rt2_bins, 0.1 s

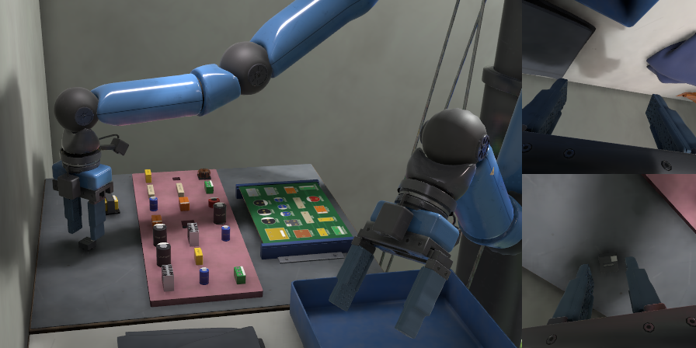R 703 -262 44, 0 0 -100, -48 87 0, 40. L 607 379 210, 65 20 -73, -7 98 20, 94. Base. Camera 1129 908 700, -52 -75 -41, -83 55 3

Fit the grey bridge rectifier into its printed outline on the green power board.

0 128 128 127 128 128 128 148 128 128 128 128 128 128 0 128 128 128
